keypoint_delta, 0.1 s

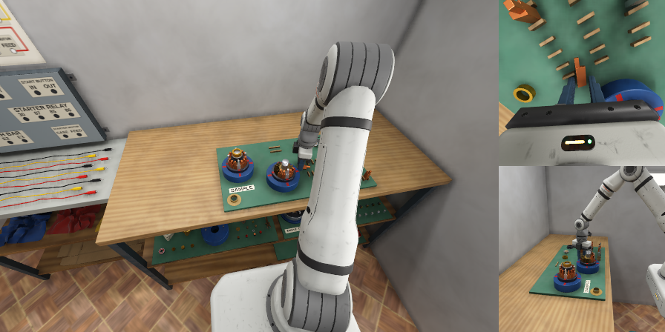R 216 651 590, -1 100 -1, -18 -1 -98, 25. Base. Camera 680, 0 74 67, 100 0 0

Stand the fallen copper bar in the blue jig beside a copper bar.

R500504500500500500500500500 B500500500
